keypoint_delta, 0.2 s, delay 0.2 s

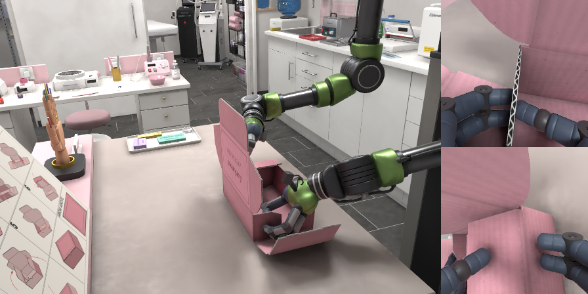R 26 452 902, -31 65 -69, -22 66 72, 46, tips 0 -32 130, 12 30 131, -12 32 130. L 68 506 700, -77 54 -34, -39 3 92, 0, tips 0 7 127, 12 -8 130, -12 -8 129. Base. Camera 527, -2 39 92, 100 5 0

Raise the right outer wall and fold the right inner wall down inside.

R515497465477551547473511561t500500500i500500499m500497501 L504508503497495501496496501t500490494i500508496m500508496 B500500500
